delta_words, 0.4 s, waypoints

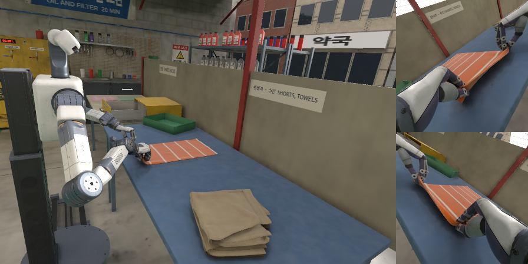R -267 543 1153, 3 91 42, 50 -38 78, 0, tips 15 38 125, 22 51 126, 5 53 127, -13 47 122, -28 49 109. L -384 543 1360, 38 91 -19, -93 38 -3, 0, tips 19 -42 126, 22 -56 127, 7 -48 126, -13 -47 121, -28 -49 109. Base. Camera 580, 2 30 95, 100 -8 0

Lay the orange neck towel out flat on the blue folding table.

R left 5 down 4 near 3 tipaway 0t505540478i497478489m500486493r500501500l500500500 L left 4 down 4 near 2 tipaway 0t501457476i497526488m497511494l500499500 B500500500
